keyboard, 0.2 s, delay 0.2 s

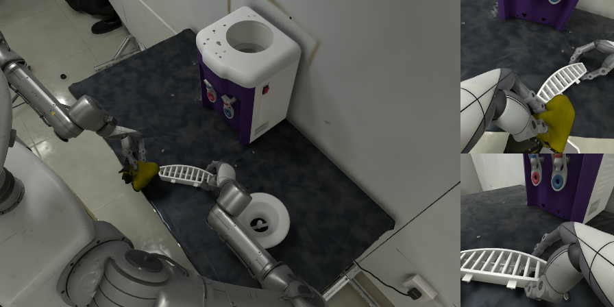R -65 1059 547, -54 82 18, 31 0 95, 40, tips 14 21 134, 25 79 136, 7 76 135, -11 72 131. L -280 987 561, 27 68 -68, -50 -51 -70, 5, tips 15 -32 136, 26 -52 135, 9 -55 137, -11 -47 130. Base. Camera 1088, 1 85 52, 100 -1 0

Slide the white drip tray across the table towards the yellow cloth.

R> x15 L> d19 f10 w4 x5
